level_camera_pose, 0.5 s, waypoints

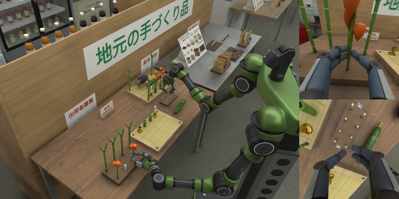R 184 1241 1595, 11 99 7, 99 -11 0, 12, tips 0 -15 145, 12 14 146, -12 14 146. L -57 1274 996, -83 3 56, 56 3 83, 5, tips 0 12 146, 12 -10 148, -12 -10 148. Base. Camera 1372, 2 64 77, 100 -3 0
R546810649511599507599489500012t500500500i500500500m500500500 L486819499417503556556503583005t500500500i500500500m500500500 B500500500

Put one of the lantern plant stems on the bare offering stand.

Ri500501500m500501500 L488811499418503557557503582000t500492496i500506497m500506497
